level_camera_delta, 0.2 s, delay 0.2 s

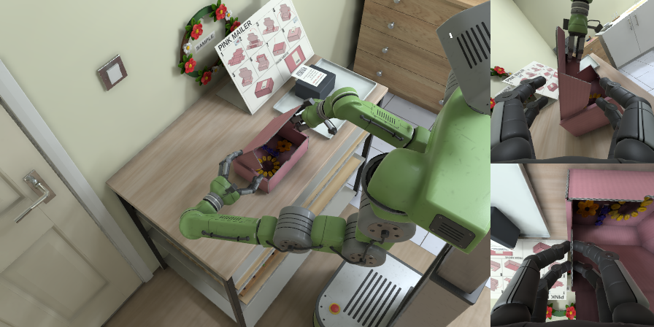R 84 1120 950, -52 73 43, -60 4 -80, 0, tips 18 -7 146, 18 6 147, -18 6 146, -18 -7 146. L -81 1110 758, 60 8 79, 60 60 -52, 82, tips 19 49 147, 18 -49 147, -18 -48 147, -18 49 147. Base. Camera 1265, -6 82 57, 100 8 0

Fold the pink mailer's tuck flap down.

R500500500500500500500t500516492i500477488m500478488r500521489 L509503510501498501504t500501500i500498500m500497499r500502500 B500500500
